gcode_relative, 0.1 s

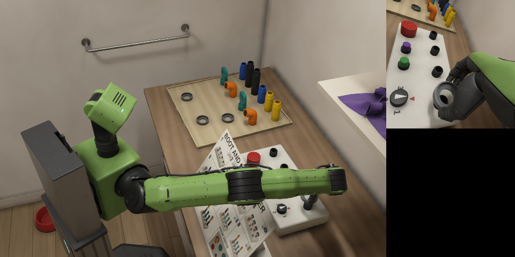R 544 -429 137, -5 7 -100, 77 64 0, 51, tips 15 12 124, 24 78 125, 6 79 125, -10 42 56. Base. Camera -266 -858 1187, 45 59 -67, 79 -62 -2

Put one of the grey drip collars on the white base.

G91 G1 X2.9 Y0.5 Z-5.6 A-0.2 B0.6 C-1.6 S36.6
